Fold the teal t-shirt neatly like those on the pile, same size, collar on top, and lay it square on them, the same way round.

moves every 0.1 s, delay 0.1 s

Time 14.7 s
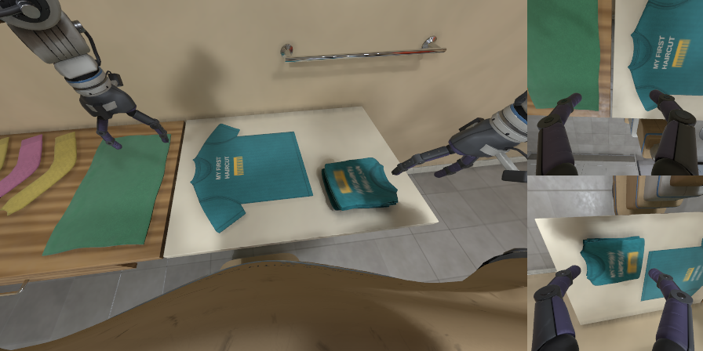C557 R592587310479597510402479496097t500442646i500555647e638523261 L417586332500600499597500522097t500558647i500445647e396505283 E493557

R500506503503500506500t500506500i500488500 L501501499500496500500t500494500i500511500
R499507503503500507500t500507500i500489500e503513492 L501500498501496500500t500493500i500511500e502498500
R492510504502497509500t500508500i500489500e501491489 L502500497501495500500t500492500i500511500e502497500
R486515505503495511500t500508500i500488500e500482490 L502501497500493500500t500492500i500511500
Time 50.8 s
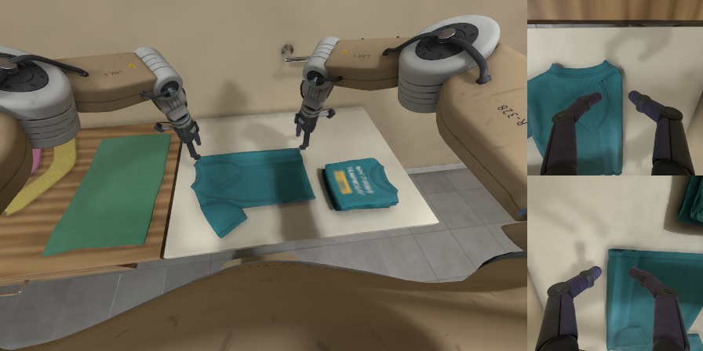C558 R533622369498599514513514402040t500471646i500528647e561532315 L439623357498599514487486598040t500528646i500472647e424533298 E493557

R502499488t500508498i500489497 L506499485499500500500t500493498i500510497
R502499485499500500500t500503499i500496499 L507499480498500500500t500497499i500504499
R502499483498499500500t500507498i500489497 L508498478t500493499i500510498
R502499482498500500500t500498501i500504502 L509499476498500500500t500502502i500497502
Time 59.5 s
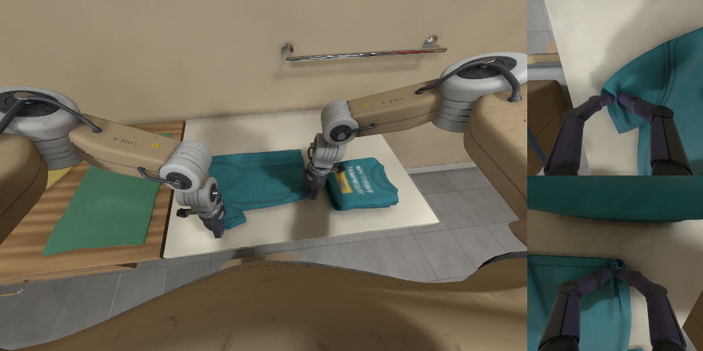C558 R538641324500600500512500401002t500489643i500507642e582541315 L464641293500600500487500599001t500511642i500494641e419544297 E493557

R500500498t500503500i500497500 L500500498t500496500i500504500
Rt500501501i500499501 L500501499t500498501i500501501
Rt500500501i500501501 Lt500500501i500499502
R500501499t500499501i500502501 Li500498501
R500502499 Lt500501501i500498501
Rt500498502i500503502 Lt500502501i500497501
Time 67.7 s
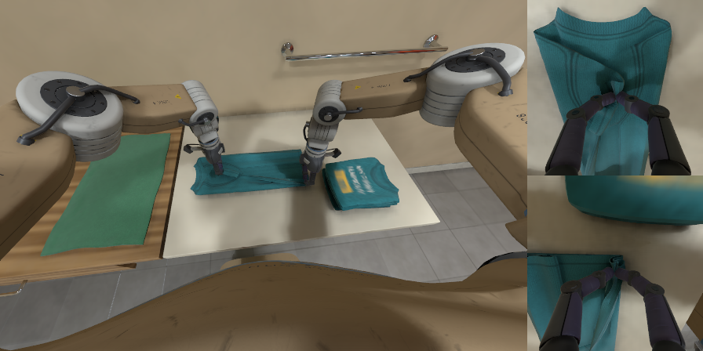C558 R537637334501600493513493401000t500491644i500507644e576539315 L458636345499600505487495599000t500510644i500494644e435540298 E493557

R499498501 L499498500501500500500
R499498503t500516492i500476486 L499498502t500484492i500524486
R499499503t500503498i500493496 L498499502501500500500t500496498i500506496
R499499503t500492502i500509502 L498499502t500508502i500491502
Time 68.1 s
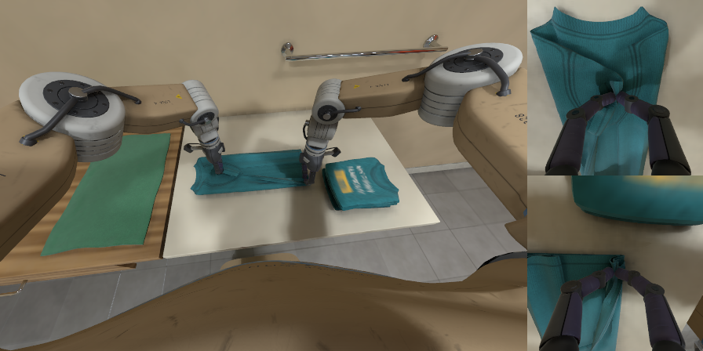C558 R537637335501600493513493401000t500490644i500507644e575539316 L458636346499600506488494599000t500510644i500493644e436541297 E493557

R499498503t500489502i500513502 L498498503502500500500t500511502i500486502
R499498504t500489502i500514503 L499498503t500512502i500486503
R499499503t500492501i500511502 L499498502t500508501i500489502
R500499503t500495500i500507500 L499499502501500500500t500505500i500493501
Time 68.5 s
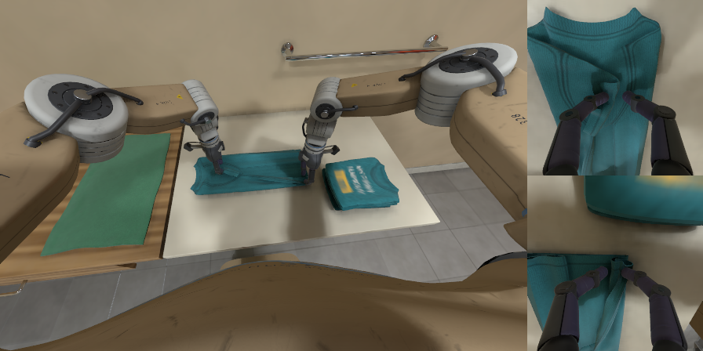C558 R537637337501600493513492401025t500479646i500520647e574539316 L457636348499600507487493599024t500521646i500480647e437541297 E493557

R500498503t500496500i500505500 L499499502502500500500t500504500i500495500
R499498503t500495500i500505500 L499498502t500505500i500495500
R499498503 L498498502501500500500i500496500
R499499503t500495500i500505500 L498499502501500501500t500505500i500495500
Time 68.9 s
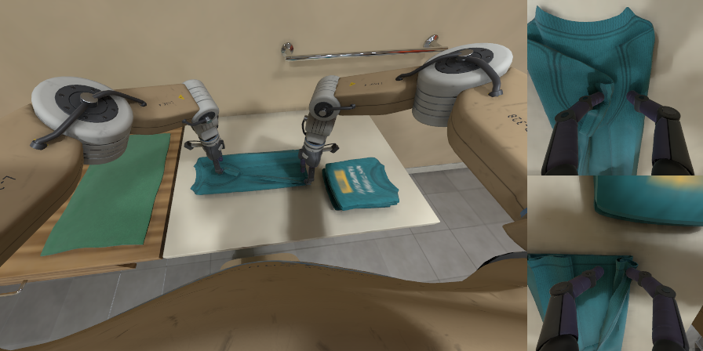C558 R536637339501600492513492401036t500473646i500526647e572539316 L457636350499600509488491599036t500527646i500475647e438542297 E493557

R499499504 L498499502502500501500i500496500
R499499503t500495500i500505500 L499498502t500505500i500495500
R499498503i500504500 L499498502i500495500
R499498503t500497500i500504500 L499499501501500500500t500503500i500495500
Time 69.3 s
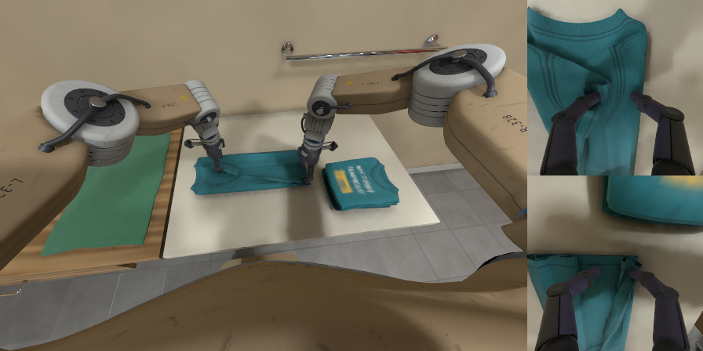C558 R536637341501600492513492401046t500468646i500530647e571539316 L457636353498599511488489599046t500532646i500469647e440543297 E493557

R500498503t500498500 L498499501502500500500
R499499501 L498498501i500497500
R499499501 L499498500502500500500i500498499
Li500499499
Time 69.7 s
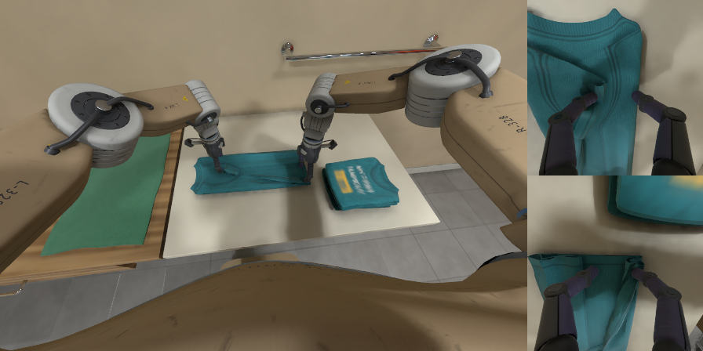C558 R536637343501600493513492401050t500467646i500533647e569539316 L457636354498599513488487598051t500533646i500465647e440543297 E493557

hold
Li500501500
Li500502500
R500498499
Li500502501
Li500502501
hold
L498498497i500502500
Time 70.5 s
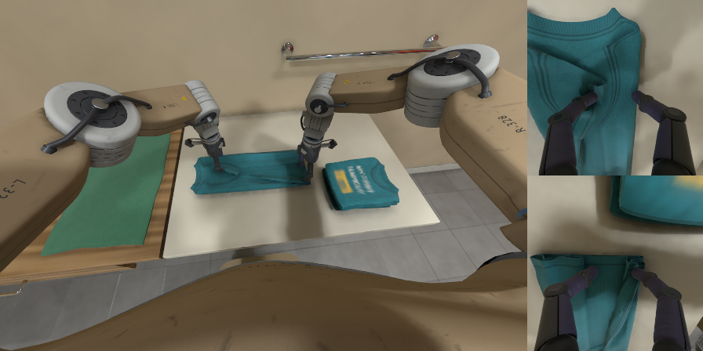C558 R536637343501600493513493401050t500467646i500533647e569539316 L457636354498599513488487598050t500533646i500466647e440543297 E493557

Li500502500
hold
hold
R499499501 L499498500501500500500
R499499503501500500500 L499498502502500500500
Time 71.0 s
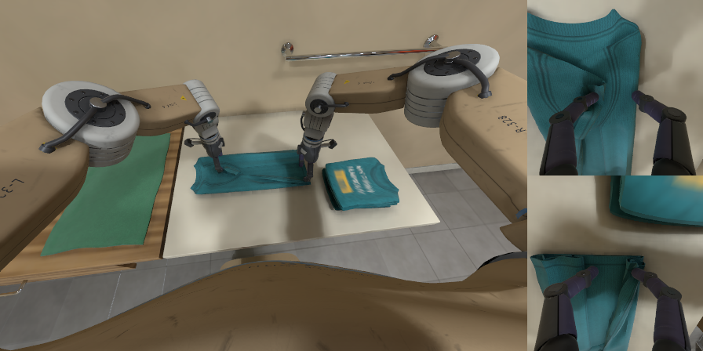C558 R536637343501600493513493401050t500467646i500533647e569539316 L456636354498599514488486598049t500533646i500468647e440543297 E493557

R499499504 L498499502503500500500
R499499504501500500500 L498498502503499500500
R499499504 L498497503503499500500
R499499504502500500500 L499498503502500500500i500500499
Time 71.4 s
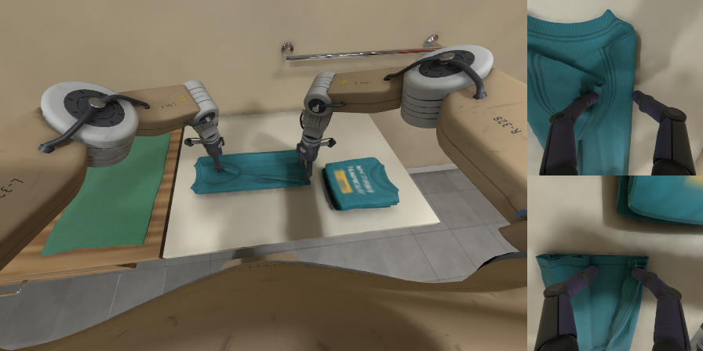C558 R536637346501600494513494401050t500467646i500533647e567540316 L456636356498599517487483598049t500533646i500468647e439543297 E493557

R499499505 L499498503502501500500
R500499504 L499498502503500501500
R499499504501500500500 L498498503503500501500e505505497
R499498504 L498498503503500500500i500499500e505507499
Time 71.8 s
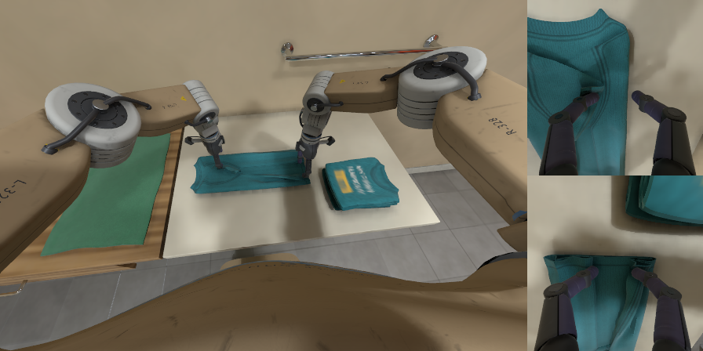C558 R535638348501600495513495401050t500467646i500533647e566540316 L456636359497598520487479597049t500533646i500468646e440544297 E493557

R499498504502500500500 L498498502
R499499504 L498498502502500500500i500499501
R499498504 L499497502503500501500
R499498504501500500500 L498497502503500501500
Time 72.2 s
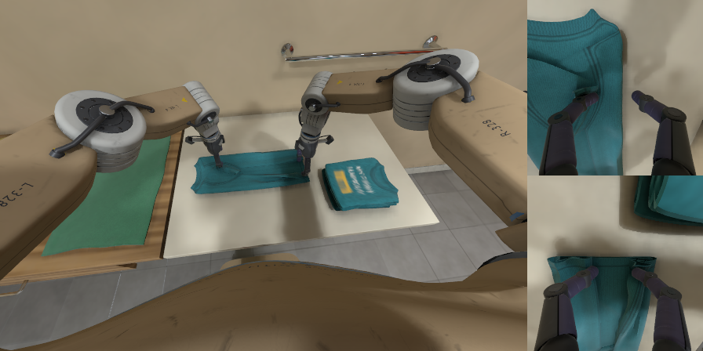C558 R535638351500600497513497401050t500467646i500533647e564541315 L456636361497597523488476596050t500533646i500467646e441546296 E493557

R500498504502500500500 L498497502503500500500
R500498504 L498498502503500500500
R499498504501500500500 L499498502502500500500
R499498503501500500500 L499498502502500500500
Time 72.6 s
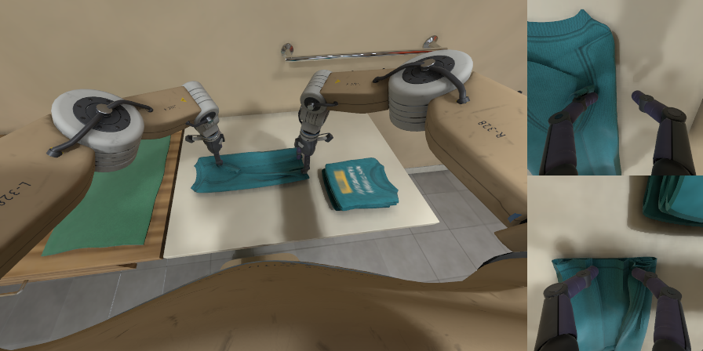C558 R535638354500600498513498401050t500467646i500533647e562541315 L455636364496596527488473595050t500533646i500466647e441546296 E493557

hold
R500498499
L499498497
hold
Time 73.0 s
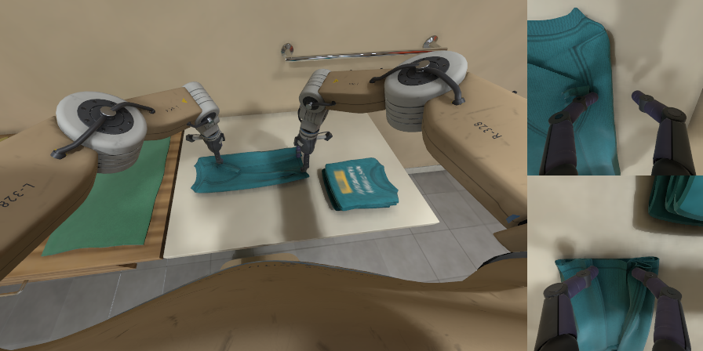C558 R534638355500600499513499401050t500467646i500533647e562541315 L455636365496596528488471595050t500533646i500466647e441546296 E493557

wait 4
R500498497
hold
hold
hold
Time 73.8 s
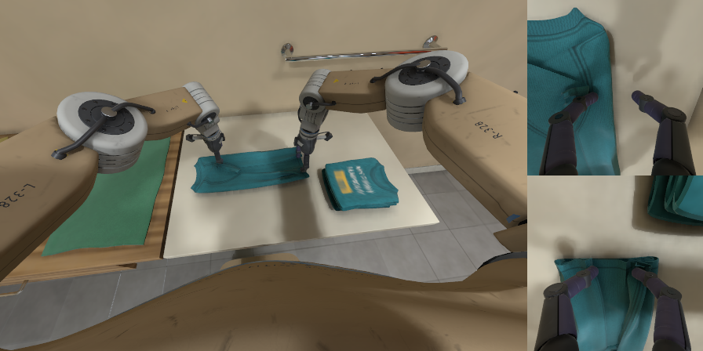C558 R534638355500600499513499401050t500467646i500533647e562541315 L455636365496596528488471595050t500533646i500466647e441546296 E493557

R500496498 L499494496
R500493497 L498489496499500500500
R501491497 L497486495498500500500
R501489497 L499486493498500500500
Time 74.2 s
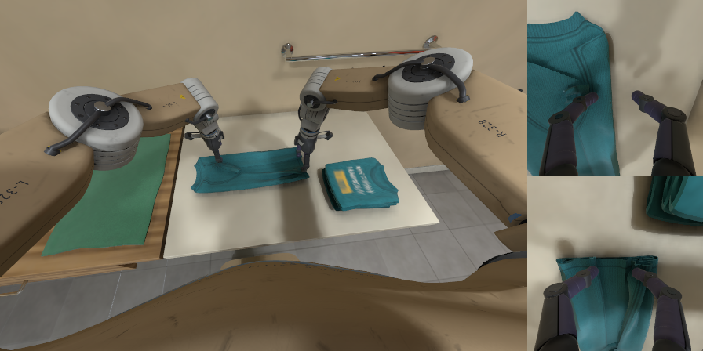C558 R534636354500600499513499401050t500467646i500533647e563540315 L455633364496596527488473595050t500533646i500467647e440543297 E493557

R500488497 L498485493497500499500
R500488497 L498485491496500499500
R500486498 L498484490496500500500
R500486497 L498485488496500500500
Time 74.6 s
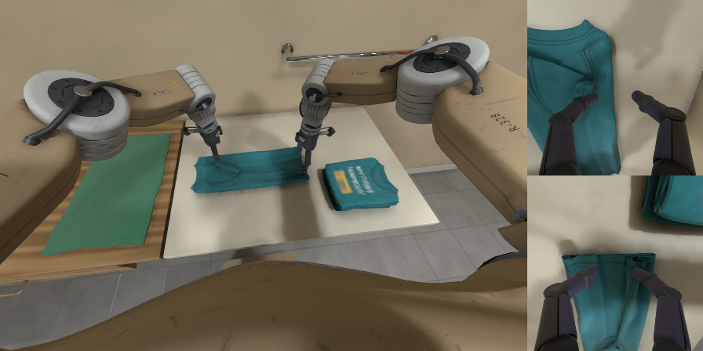C558 R535631354500600499513499401050t500467646i500533647e565536316 L455627362497597522488477597050t500533646i500467647e438539297 E493557

R500487496 L498485486496500499500
R500487496 L498488485496500499500
R500488497 L498489485496500500500
R500489497 L499490485496500500500
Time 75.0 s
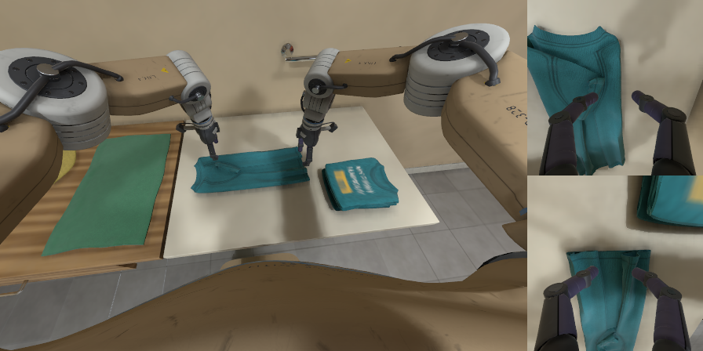C558 R535626354500600499513499401050t500467646i500533647e566533316 L455622357498599517488483598050t500533646i500467647e434533298 E493557

R501490497 L498492487
R500492497 L499494489498500499500
L499496492
hold
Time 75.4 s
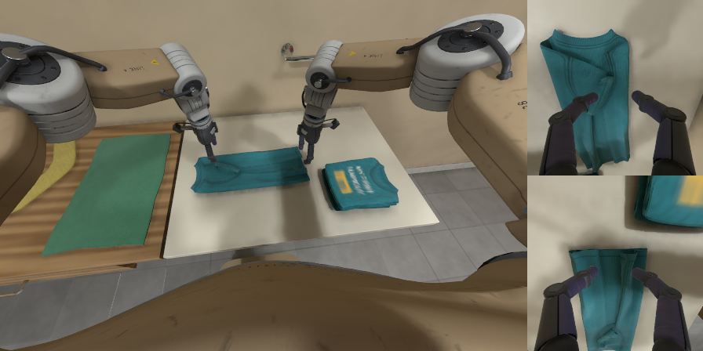C558 R535623353500600499513499401050t500467646i500533647e567531316 L454619353498599514488486598050t500533646i500467647e431531298 E493557

hold
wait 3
L500499498
hold
hold
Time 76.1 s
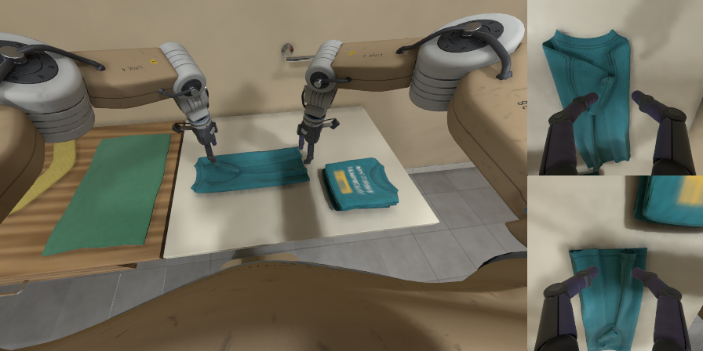C558 R535623353500600499513499401050t500467646i500533647e567531316 L454620353498599514488486598050t500533646i500467647e431531298 E493557

hold
B500498503
B498491510
L500499498 B496480520
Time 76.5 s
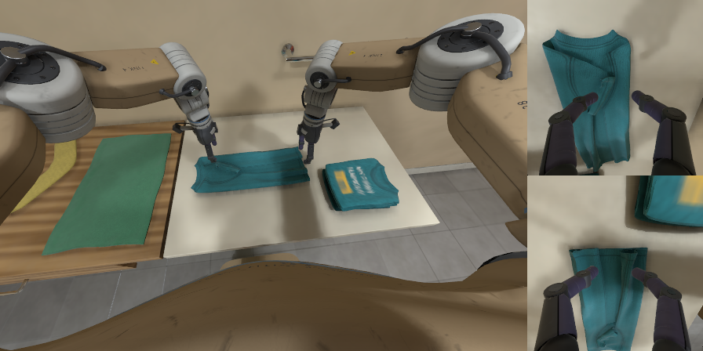C558 R535623353501600499513499401050t500467646i500533647e568531316 L455620353499599514488486598050t500533646i500467647e432531298 E493557

B495470531
B494462541
B493454550
B492447557
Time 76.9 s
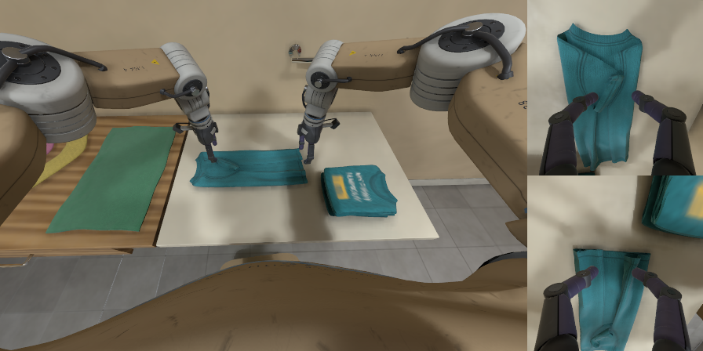C558 R535623353500600499513499401050t500467646i500533647e567531316 L455620353499599514488486598050t500533646i500467647e432531298 E493557

B492442562
B491437566
B491436568
B491437567
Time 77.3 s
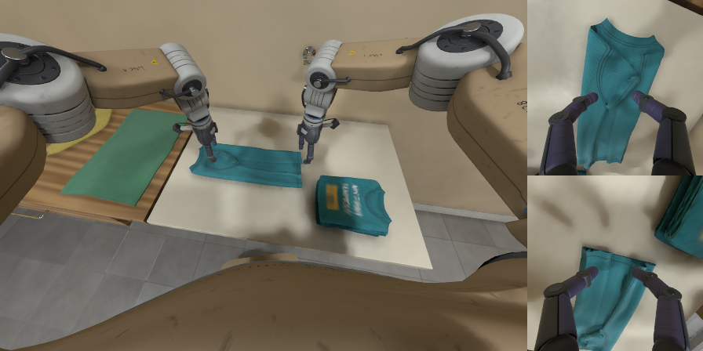C558 R535623353500600499513499401050t500467646i500533647e567531316 L454620353499599514488486598050t500533646i500467647e431531298 E493557

B492439564
B492443560
B492450554
R499498498 B493457546
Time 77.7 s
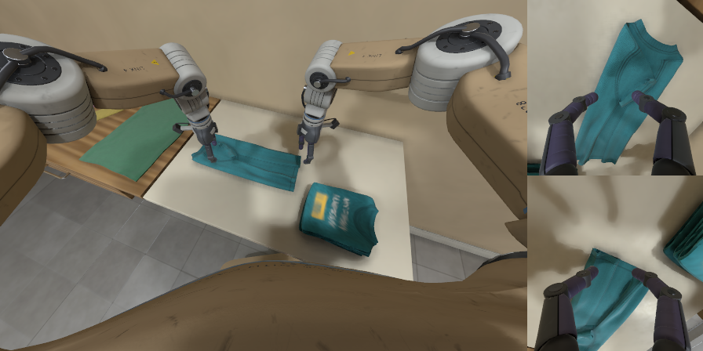C558 R534624353500600499513499401050t500467646i500533647e566531316 L454620353498599514488486598050t500533646i500467647e430531298 E493557

B495464537
B496474527
B497486516
hold
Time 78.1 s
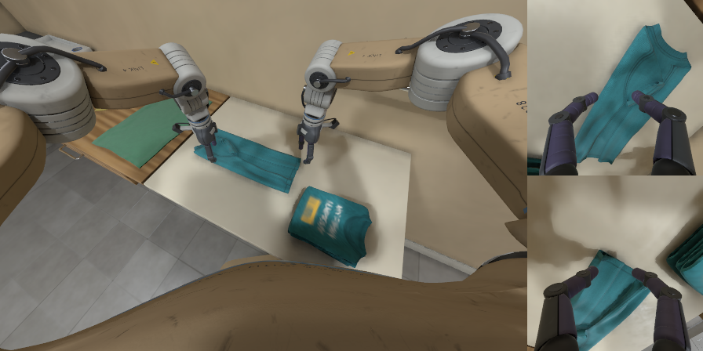C558 R534624353500600499513499401050t500467646i500533647e565531316 L454620353498599514488486598050t500533646i500467647e430531298 E493557

hold
hold
hold
hold
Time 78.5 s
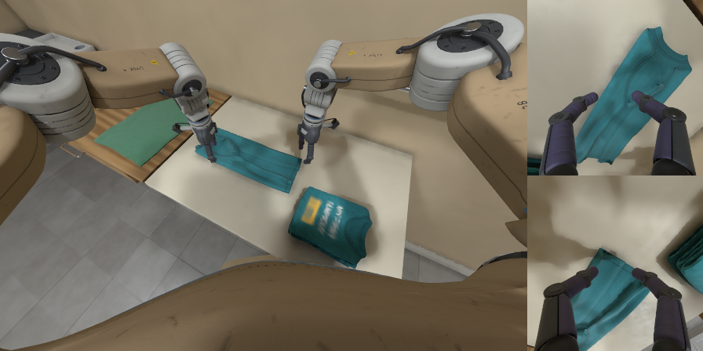C558 R535623353500600499513499401050t500467646i500533647e567531316 L455620353498599514488486598050t500533646i500467647e431531298 E493557

hold
hold
hold
hold
Le503507500
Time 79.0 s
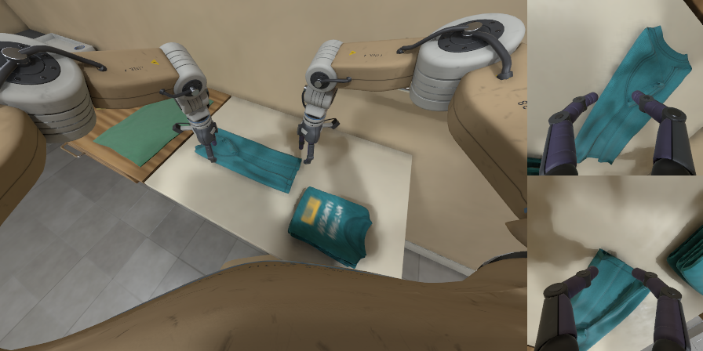C558 R535623353500600499513499401050t500467646i500533647e567531316 L455620353498599514488486598050t500533646i500467647e431531298 E493557

Rt500504500i500496500 L500498498t500496500i500504500
R499498499501498500500t500505500i500495500 L502499496500498499500t500495500i500505500
R499498499501496499500t500505500i500495500 L507499494501496498500t500495500i500505500e499507499
R499499499501495498500t500505500i500495500 L509499493502495497500t500495500i500506500
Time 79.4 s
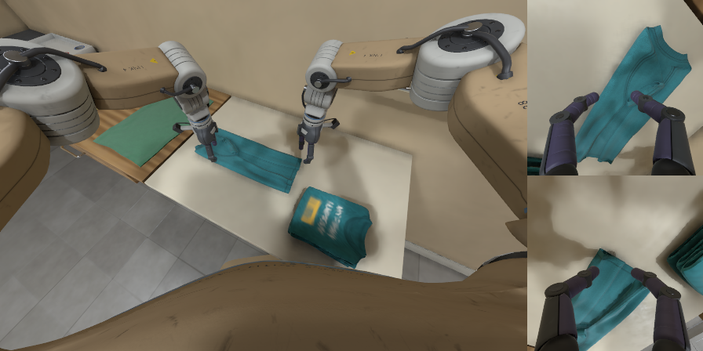C558 R534623353501600500515500401043t500470646i500530647e566531316 L456620353499599514486486598043t500529646i500470647e430533298 E493557

R498499500502495498500t500503499i500496499 L510499493502494497500t500496499i500507498
R498498500502494499500t500508498i500488497 L512499493501494497500t500498500i500503500
R498498500502493498500t500502499i500497499 L514499492501493496500i500501500
R498499500502492498500t500506499i500491498 L515498492502492495500
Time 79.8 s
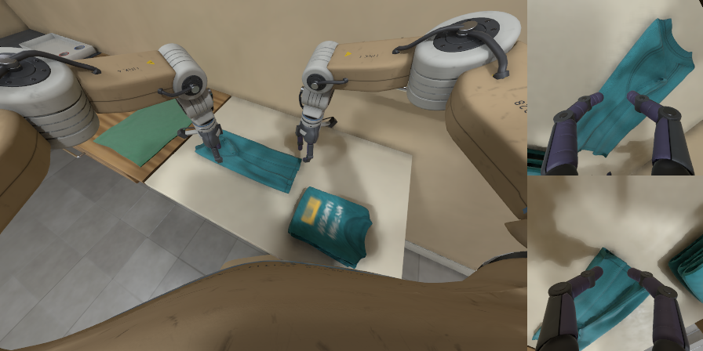C558 R534623354503600502524501403029t500476645i500522645e565531316 L461620351502599517476484596033t500526646i500475646e428534298 E493557

R498499500503492498500t500497502i500504502 L515498492502492495500
R498499500503492498500 L516499491502492495500
R498499500503491497500t500496501 L518499490502491495500
R498500501503491497500 L519499491502491495500
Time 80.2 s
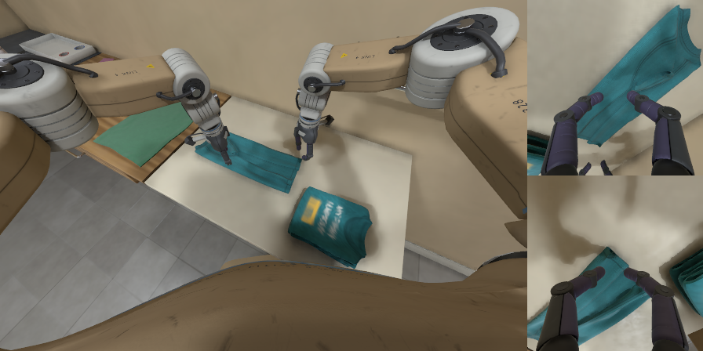C558 R533624355506600506536504407032t500475646i500523646e563530315 L468620348507598520463484591034t500526646i500475647e426536298 E493557

R498500501503491498500 L519499491502490494500
R497500500503490498500 L521499490502490494500
R498499500503489497500 L521499489502490494500
R498499500503489497500 L522499490503490494500
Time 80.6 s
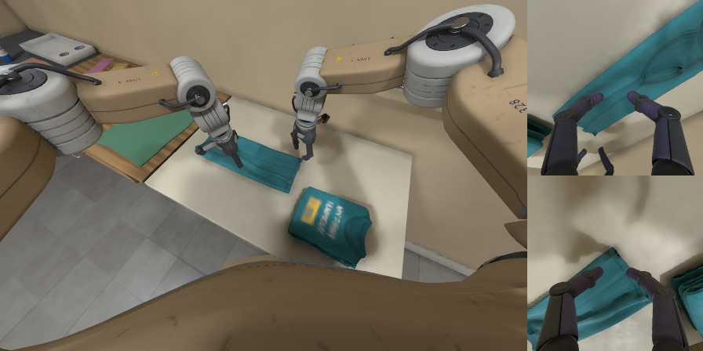C558 R532624356508599512550506413034t500474646i500525647e562529315 L477620344512596525449485584034t500526646i500475647e427538298 E493557

R498500500503490497500 L522500490503489494500
R498500500503490497500 L522500489502489494500
R498500500503490497500 L523499489502489494500
R498501500503490497500 L523500490503490494500
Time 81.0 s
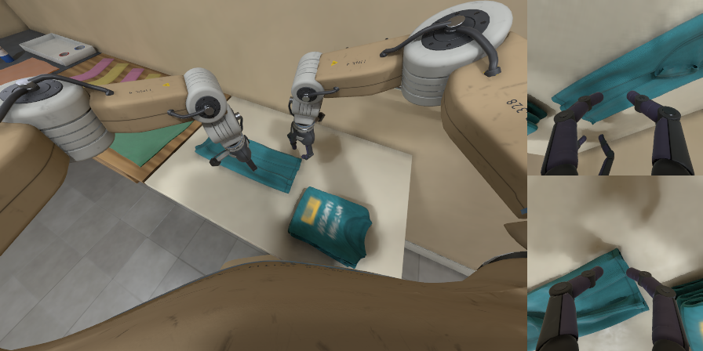C558 R531625357510598518563507423034t500474646i500525647e560528315 L487620341515594531434487574034t500526646i500475647e430542298 E493557

R498501500503490497500 L522501490503492494500
R499500499503491497500 L521502490503493494500
R499501499502491496500 L522503490503493494500
R499502500502492496500 L521505491503493494500
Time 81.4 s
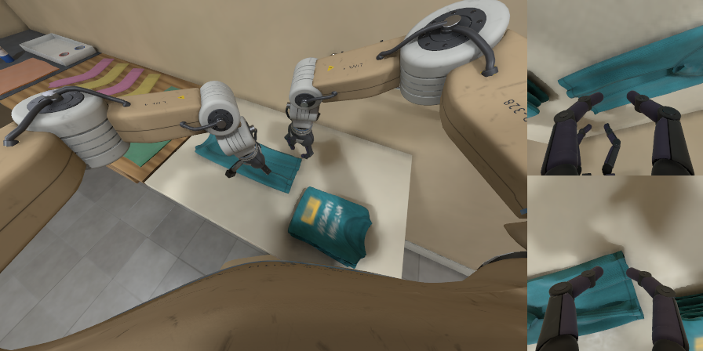C558 R531626358512597523574507433034t500474646i500525647e559528315 L497621337519591537424490564034t500526646i500475647e434546297 E493557

R498503500502492496500 L521507491502493495500
R498503499502493496500 L519507491502494495500
R499503499502494497500 L518507492503495495500
R499503499502493497500 L518507492503495496500
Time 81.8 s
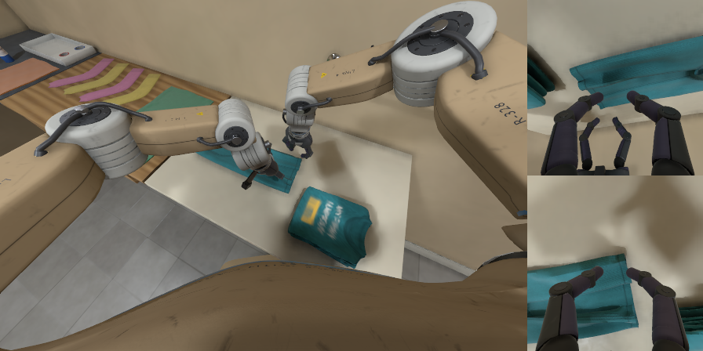C558 R530628358515595527581504442034t500474646i500525647e556529315 L506625334522588542418494556034t500526646i500475647e440551296 E493557

R499502499502494497500e497508500 L516507492502495496500
R499502498502495497500 L515507492502495496500
R499502499502495497500e498509501 L514506494502495496500
R499502499501495498500 L513505494502496497500
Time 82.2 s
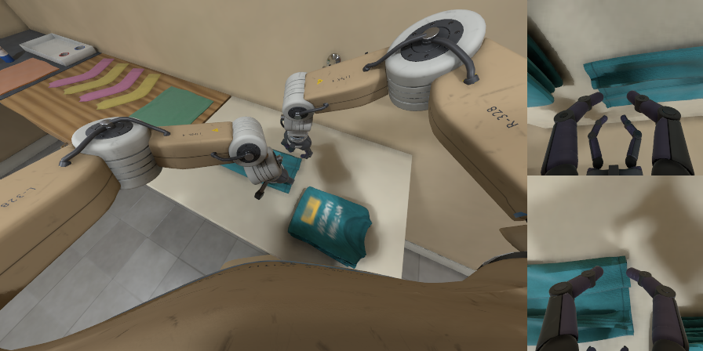C558 R530629359516594531586502449034t500474646i500525647e555532315 L514628332524585546413497550034t500526646i500475647e445555294 E493557

R500502499501496498500 L510504495501497497500
R499500499e498506500 L506502496501498498500
R499499498501499499500
hold
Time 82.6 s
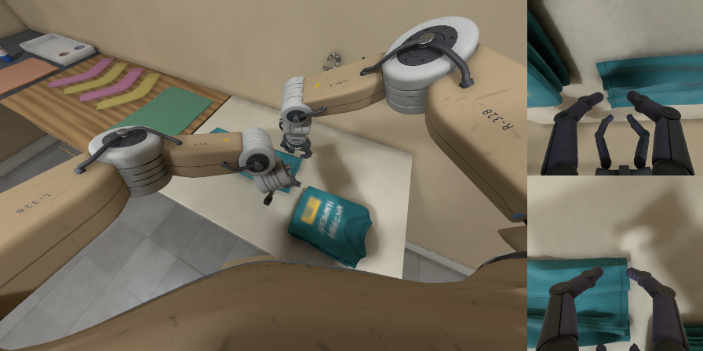C558 R529630359517593533589500454034t500474646i500525647e556533315 L518630330525584549411500546034t500526646i500475647e447557292 E493557

hold
hold
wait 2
L500498500
hold
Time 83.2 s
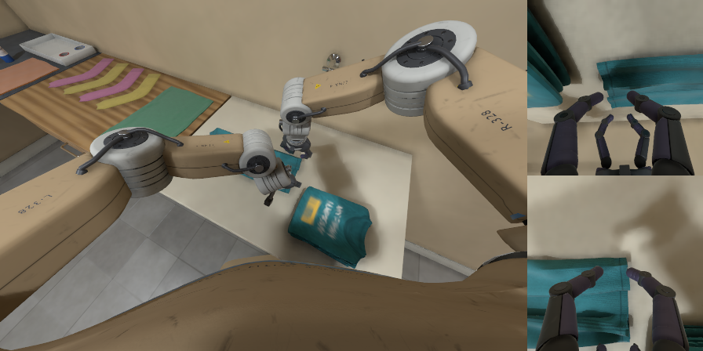C558 R530630359517593534589500454034t500474646i500525647e556533315 L518630331525584549411500546034t500526646i500475647e447557292 E493557

hold
hold
R499499499 L498500499
R498501499 L497502498
R498503499 L497503498
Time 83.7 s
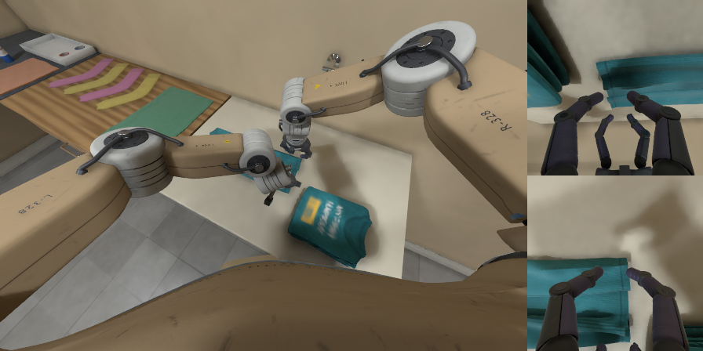C558 R529631359517593534589500454034t500474646i500525647e555534315 L517631331525584549411500546034t500526646i500475647e447557292 E493557

R498503499e499511500 L497503498
R498503500 L496503498
R499504500500500500500 L496503498
R498504499 L497504498
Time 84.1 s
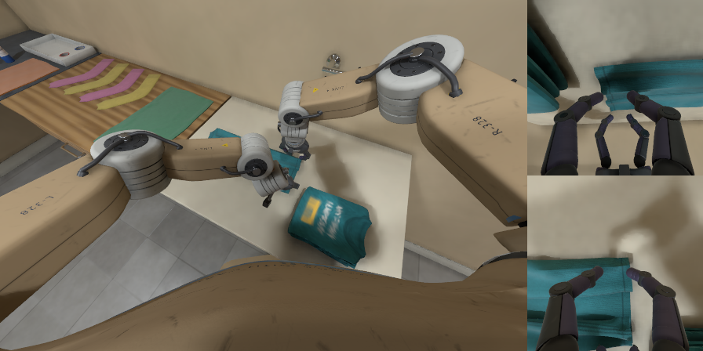C558 R529633359517593533589500454034t500474646i500525647e555537315 L516633330525584549411500546034t500526646i500475647e446559292 E493557

R499504498 L499504498
R500503498 L500504499
R500503499 L500504499
R500504499 L499504499
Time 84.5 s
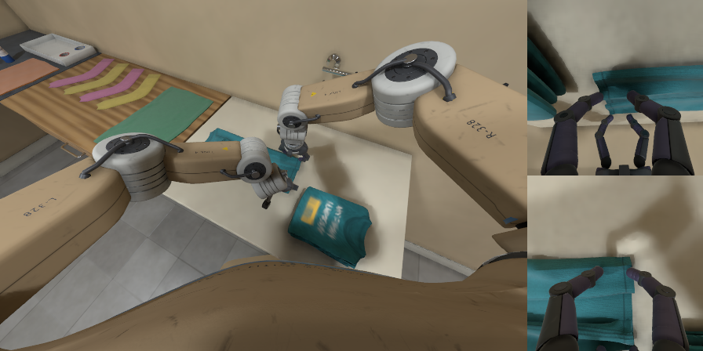C558 R529636359517593533589500454034t500474646i500525647e554539315 L516636330525584549411500546034t500526646i500475647e446560292 E493557

R500504498 L499504498
R500504499 L499504498
R500504499 L499504499
R500504498 L500504499
